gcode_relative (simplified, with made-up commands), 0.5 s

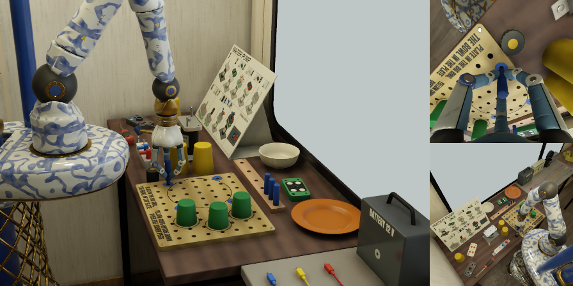R 330 96 54, 0 0 -100, 76 65 0, 9, tips 0 -12 145, 12 7 146, -11 6 146. Base. Camera 520 -1471 799, -3 92 -38, 100 4 0

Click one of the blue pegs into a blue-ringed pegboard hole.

G91 G1 X0.0 Y0.3 Z-8.0 A0.0 B0.0 C0.0 S23.3
